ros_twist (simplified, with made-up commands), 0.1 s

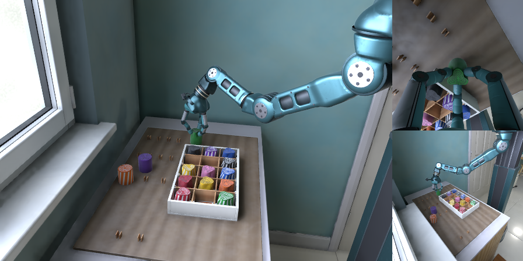R 547 -349 93, 0 0 -100, -96 -28 0, 29, tips 0 -23 152, 21 12 152, -19 11 152. Base. Camera 396 817 707, 11 -88 -46, -99 -14 3

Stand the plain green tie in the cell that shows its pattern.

twist: {linear: {x: -0.046, y: 0.111, z: 0.164}, angular: {x: 0.00, y: 0.00, z: 0.00}}
gripper: {position: 0.027}
thumb: {thumb_x: 0.000, thumb_y: 0.000, thumb_z: 0.000}
index: {index_x: 0.005, index_y: 0.010, index_z: 0.007}
middle: {middle_x: 0.000, middle_y: 0.000, middle_z: 0.000}
cmd_vel: {linear: {x: 0.000, y: 0.000}, angular: {z: 0.00}}
